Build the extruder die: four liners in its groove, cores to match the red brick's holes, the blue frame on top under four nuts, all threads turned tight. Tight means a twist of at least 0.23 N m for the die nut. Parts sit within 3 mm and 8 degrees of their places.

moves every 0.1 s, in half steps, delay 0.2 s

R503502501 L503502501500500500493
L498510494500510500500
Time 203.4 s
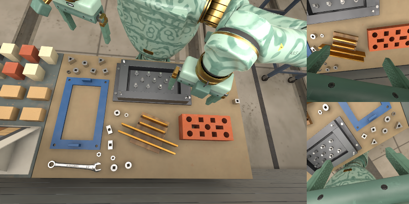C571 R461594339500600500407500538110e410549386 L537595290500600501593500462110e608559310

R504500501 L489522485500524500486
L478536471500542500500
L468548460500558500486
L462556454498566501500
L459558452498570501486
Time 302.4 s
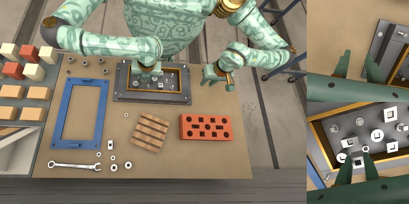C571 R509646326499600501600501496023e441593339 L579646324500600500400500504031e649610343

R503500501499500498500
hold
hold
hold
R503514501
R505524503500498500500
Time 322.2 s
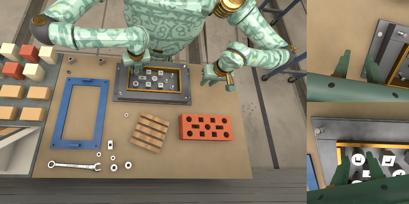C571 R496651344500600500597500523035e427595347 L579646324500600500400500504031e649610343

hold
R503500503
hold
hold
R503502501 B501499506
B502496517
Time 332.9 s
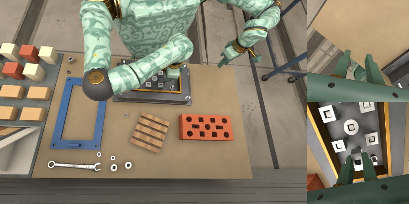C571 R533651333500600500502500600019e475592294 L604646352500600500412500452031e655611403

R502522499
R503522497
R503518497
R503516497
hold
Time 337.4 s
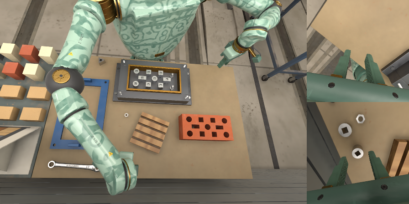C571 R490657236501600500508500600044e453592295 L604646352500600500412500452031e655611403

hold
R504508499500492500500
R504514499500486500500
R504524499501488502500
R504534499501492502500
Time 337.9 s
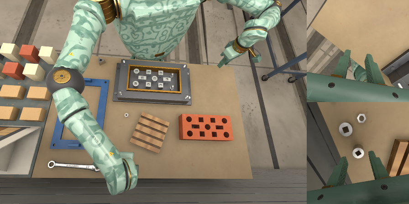C571 R490658236500600500504500600044e453592295 L604646352500600500412500452031e655611403

R503542497
R503540497500498500500
R504526499
hold
hold
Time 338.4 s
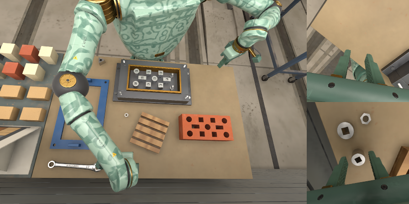C571 R490667236500600500499500600044e454597295 L604646352500600500412500452031e655611403

R501502497500500500478
hold
hold
R504502499500500500492
hold
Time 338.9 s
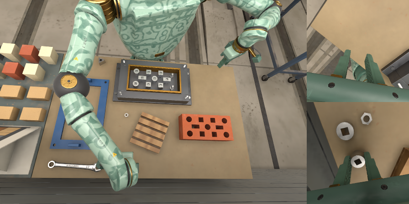C571 R490667236500600500499500600027e454597295 L604646352500600500412500452031e655611403

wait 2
R502474499500494500500
R506442504500486500500
R513420519500476500500
R521418537501468502500
R532434559503464501500
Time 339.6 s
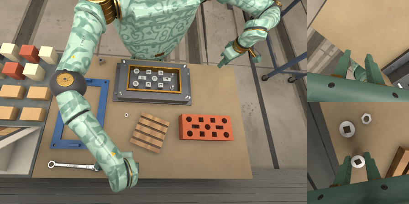C571 R491659237500600499491501600027e451591295 L604646352500600500412500452031e655611403

R542456577503464501500
R548478589502468499500
R550494595502470499500
R551502597503470501500
R551502599503470501500
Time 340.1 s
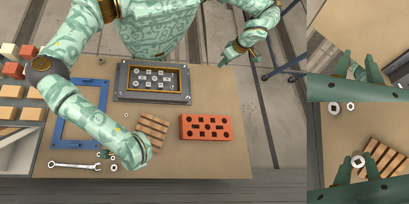C571 R500645256500600499461501592027e444583298 L604646352500600500412500452031e655611403

R551502599502470499500
R551502599502470499500
R553502598502472499500
R553502598502472499500
R551502599502470499500
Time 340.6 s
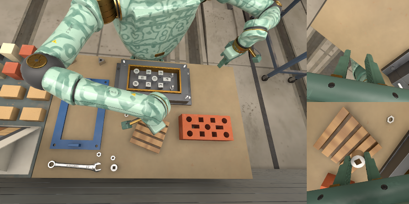C571 R512645283500600499437500578027e446582297 L604646352500600500412500452031e655611403

R551502599503470501500
R553502598501470502500
R553502598500470500500
R551502599502472499500
R551504599502472499500
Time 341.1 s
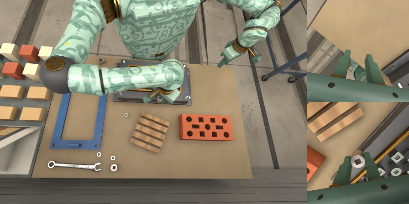C571 R525645309499600499418500558027e460581295 L604646352500600500412500452031e655611403

R553504598502470499500
R551502597502472499500
R543502581502476499500
R534502560502482499500
R519502534502490499500
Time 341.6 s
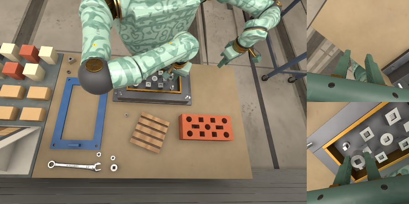C571 R538645336500600499406500535027e483581296 L604646352500600500412500452031e655611403

R510502511
R504502501
hold
hold
R503512497
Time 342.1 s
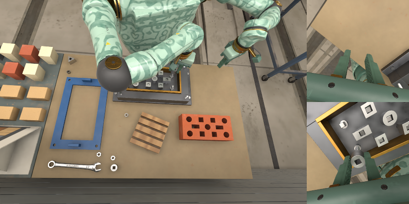C571 R541646342500600500404500529027e487581297 L604646352500600500412500452031e655611403

R503522497
R503522497
R505516496
R504512499
R504512499
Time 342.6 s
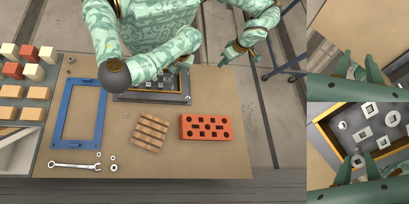C571 R541649341500600500404500529027e487584297 L604646352500600500412500452031e655611403

R504516499
R504520499
R504520499
R502520499
R502518499
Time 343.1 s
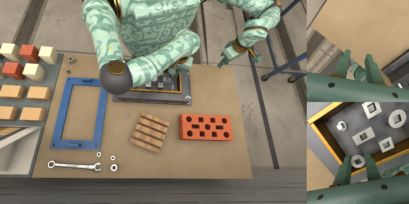C571 R541654341500600500404500529027e488586297 L604646352500600500412500452031e655611403

R504516499
hold
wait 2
R504502499
hold
hold
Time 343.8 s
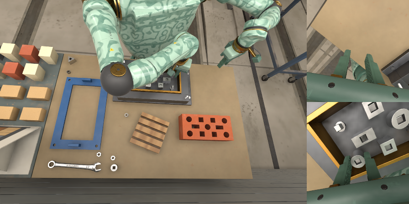C571 R541656342500600500404500529027e488588297 L604646352500600500412500452031e655611403

hold
R504502499500500500510
R504502499500500500508
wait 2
R502492499
R501468497501502502500
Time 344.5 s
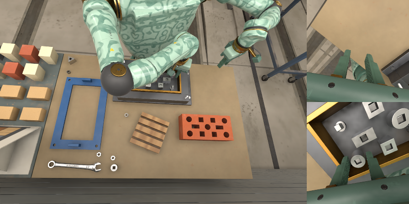C571 R541656342500600500404500529035e488588297 L604646352500600500412500452031e655611403

R494452483501512502500
R476456451500534500500
R455470420500550500503
R442486399500554500500
R437498392500552500500
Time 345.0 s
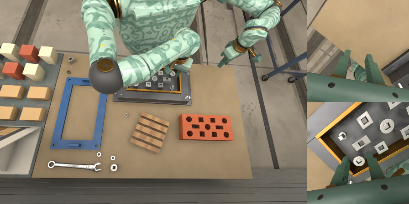C571 R535646332500600500413500549038e476582295 L604646352500600500412500452031e655611403

R437502392501552502500
R437504390501552502500
R436504388499552503500
R437504390499552503503
R437502390498552501500
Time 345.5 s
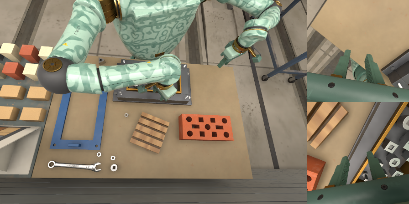C571 R518645303500600501446500584038e449583297 L604646352500600500412500452031e655611403

R437502390498552501500
R436504388499552503500
R436504388499552503500
R436504388498552501500
R437504390498552501503
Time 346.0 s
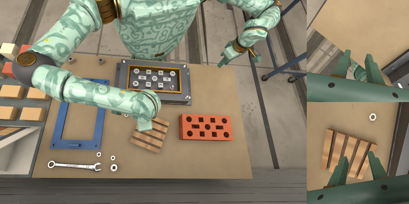C571 R500645274500600501493499600041e436584301 L604646352500600500412500452031e655611403

R437504390499552503500
R437504390499550503500
R440504393498550501500
R445504404498546501500
R458504423498534501500
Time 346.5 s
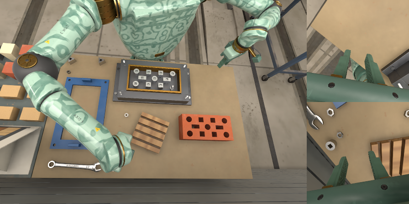C571 R482645245500600501540499592044e438586300 L604646352500600500412500452031e655611403

R472504448498522501500
R489502474499512503500
R499502490
hold
hold
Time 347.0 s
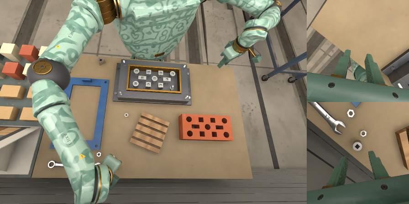C571 R475645234500600501557499582044e445587297 L604646352500600500412500452031e655611403

hold
R504524499498496501500
R504546499498492501500
R501562497500490500500
R501564497500488500500
R503558497
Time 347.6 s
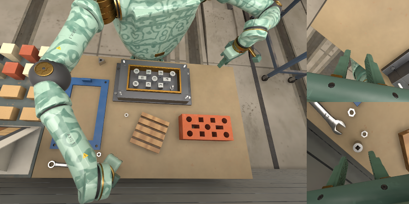C571 R475652234500600500553500585044e444591297 L604646352500600500412500452031e655611403

R503550497
R502544499
R502538499
R502522499
hold
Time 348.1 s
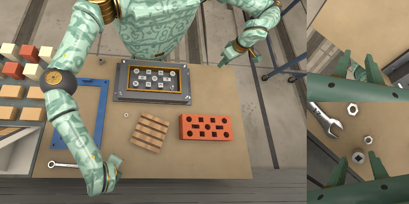C571 R475666234500600500549500587044e446597297 L604646352500600500412500452031e655611403

R503502497500498500500
R503502497500498500478
hold
R502502499
hold
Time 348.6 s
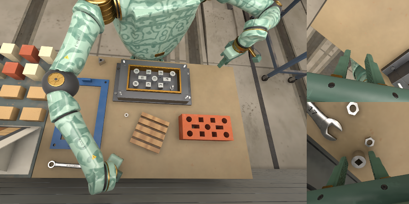C571 R475667234500600500549500587028e446598297 L604646352500600500412500452031e655611403

hold
R502502499500500500492
hold
hold
hold
hold
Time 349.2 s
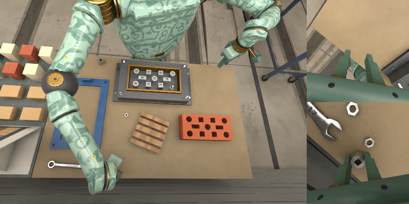C571 R475667234500600500549500587027e446598297 L604646352500600500412500452031e655611403

hold
R501502497
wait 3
R504472501500492500500
R508440506500482500500
R520416523500466500500
R536410547503452501500
R555432572503448501500
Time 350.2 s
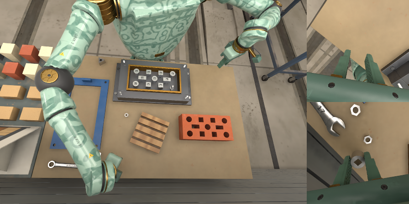C571 R477656236500600499536501593027e442591298 L604646352500600500412500452031e655611403

R572464590503448501500
R579488600503452501500
R580498604502454499500
R581502606502456499500
R581502606502456499500
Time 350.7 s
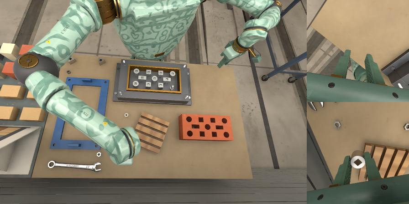C571 R494646260500600499491501600027e437585300 L604646352500600500412500452031e655611403

R581502606503456501500
R581502606503456501500
R583502605502456499500
R583504605502456499500
R581504606502456499500
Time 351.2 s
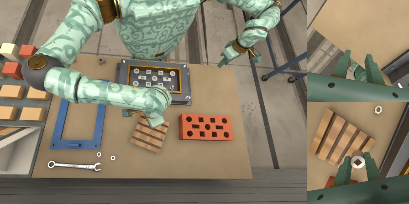C571 R515646289499600499452501588027e447583297 L604646352500600500412500452031e655611403

R580502604502456499500
R580502602502456499500
R577502599502458499500
R564502580502466499500
R546504557502476499500
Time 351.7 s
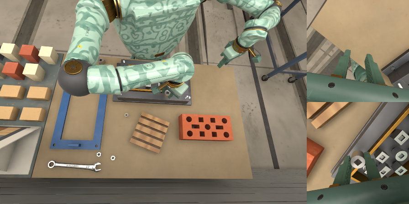C571 R535646316500600499421500561027e470582295 L604646352500600500412500452031e655611403

R525504530502488499500
R512502511
hold
R504502499
hold
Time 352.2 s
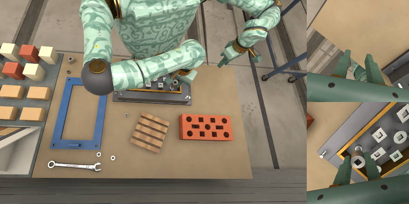C571 R541646324500600500415500552027e478583295 L604646352500600500412500452031e655611403

hold
R502512499
R500522500
R501522497
R503516497
R504514499
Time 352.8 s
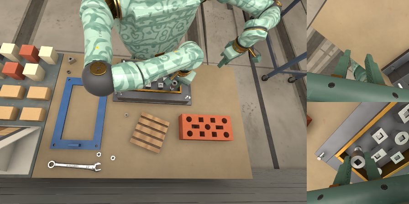C571 R540649324500600500415500552027e478584295 L604646352500600500412500452031e655611403

R504512499
R504514499
R502518499
R503522497
R503522497
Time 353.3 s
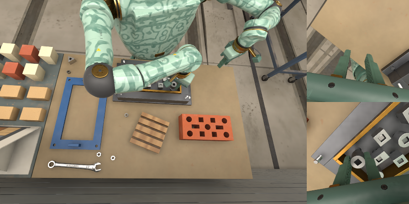C571 R540653324500600500415500552027e478587295 L604646352500600500412500452031e655611403

R503520497
R503516497
R503510497
hold
hold
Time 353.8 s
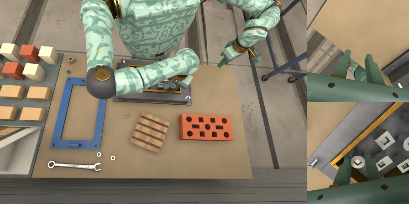C571 R540656325500600500415500552027e478589295 L604646352500600500412500452031e655611403

R504502499
hold
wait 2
R504502499500500500510
R504502499500500500508
hold
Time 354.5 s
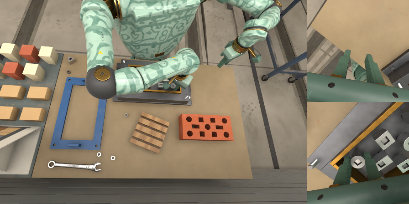C571 R540656325500600500415500552036e478589295 L604646352500600500412500452031e655611403

hold
R501492497
R501468497
R491450490
R458456476
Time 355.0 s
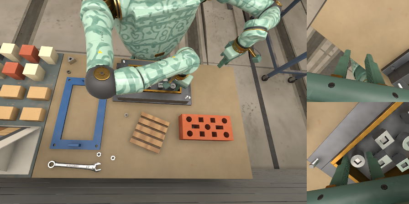C571 R540653324500600500415500552035e478587295 L604646352500600500412500452031e655611403

R426472461
R409490454
R404502451
R404506451
R411506453
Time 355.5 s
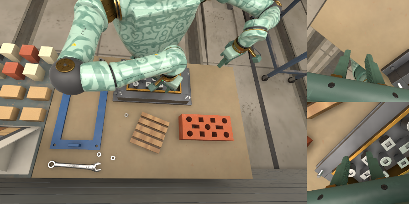C571 R521646315501600500415501552035e454581296 L604646352500600500412500452031e655611403

R426506461
R449506473
R477504487
hold
hold
